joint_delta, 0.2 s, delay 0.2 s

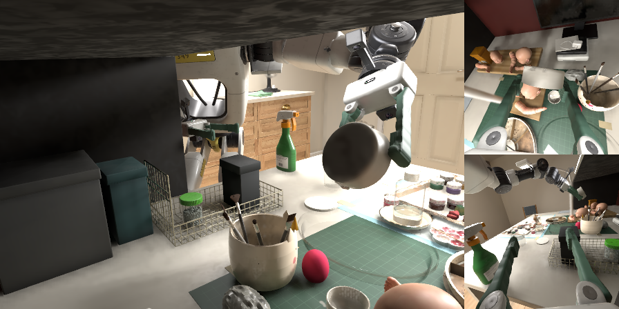R joints 69 16 -114 128 53 -26 -170, 327 164 183, 47 88 0, 88 -47 0, 106. L joints 104 56 -57 71 -50 -5 44, 840 486 245, 75 -26 -61, -57 -72 -40, 82. Torso joints 366. Camera 1275 395 377, -94 -21 -27, -20 98 -5

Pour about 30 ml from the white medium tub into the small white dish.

R500499500499500500501500 L289537588542759605552487
